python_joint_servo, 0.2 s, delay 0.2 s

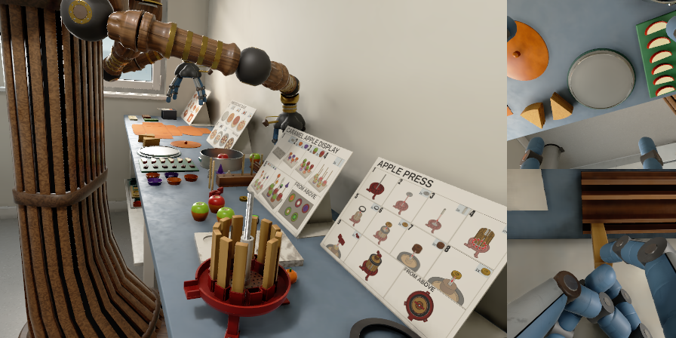R joints -5 79 -93 67 76 -75 8, 714 249 138, 13 10 -99, 40 91 14, 0, tips 0 34 120, 27 0 179, 0 27 179, 18 0 148. L joints -49 -67 103 139 83 -115 138, 217 602 286, 0 0 -100, 71 -71 0, 195, tips 0 110 179, 110 0 179, 0 -110 179, -110 0 179. Torso joints 447. Base. Camera 495 -1229 479, 5 96 -28, 100 -2 9
right.servo_j([-0.089, 1.379, -1.626, 1.162, 1.322, -1.308, 0.132])
right.gripper.move(0.000)
right.move_thumb(0.000, 0.034, 0.120)
right.move_index(0.027, 0.000, 0.179)
right.move_middle(0.000, 0.027, 0.179)
right.move_ring(0.018, 0.000, 0.148)
left.servo_j([-0.847, -1.163, 1.799, 2.426, 1.453, -2.015, 2.411])
left.gripper.move(0.195)
left.move_thumb(0.000, 0.110, 0.179)
left.move_index(0.110, 0.000, 0.179)
left.move_middle(0.000, -0.110, 0.179)
left.move_ring(-0.110, 0.000, 0.179)
torso.move(0.447)
base.move(0.000, 0.000, 0.000)

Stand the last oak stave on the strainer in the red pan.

right.servo_j([-0.092, 1.369, -1.648, 1.152, 1.319, -1.281, 0.132])
right.move_thumb(0.000, 0.034, 0.122)
right.move_index(0.027, -0.001, 0.179)
right.move_middle(0.000, 0.026, 0.179)
right.move_ring(0.018, 0.000, 0.146)
left.servo_j([-0.846, -1.162, 1.796, 2.426, 1.450, -2.014, 2.410])
torso.move(0.448)
